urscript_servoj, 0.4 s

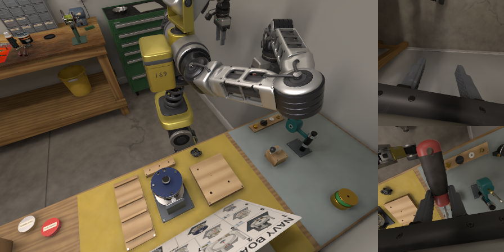R joints 126 62 -105 133 -67 91 -21, 302 -216 250, 0 0 -100, 100 0 0, 27. L joints 127 65 -107 132 113 -92 66, 305 229 250, 0 0 -100, 0 100 0, 55. Torso joints 472. Base. Camera -109 -711 692, 14 65 -75, 96 -26 -5
servoj([2.1956, 1.0906, -1.8393, 2.3187, -1.1668, 1.5947, -0.3717]) # right
rq_move(193) # right
servoj([2.2153, 1.1265, -1.8670, 2.3082, 1.9651, -1.6125, 1.1515]) # left
rq_move(128) # left
set_torso([0.472])
set_base([0.000, 0.000, 0.0000])

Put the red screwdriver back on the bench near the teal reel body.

servoj([2.1988, 1.0937, -1.8373, 2.3252, -1.1653, 1.5957, -0.3677]) # right
rq_move(255) # right
servoj([2.2189, 1.1300, -1.8650, 2.3152, 1.9671, -1.6138, 1.1556]) # left
set_base([0.081, 0.000, -0.0006])
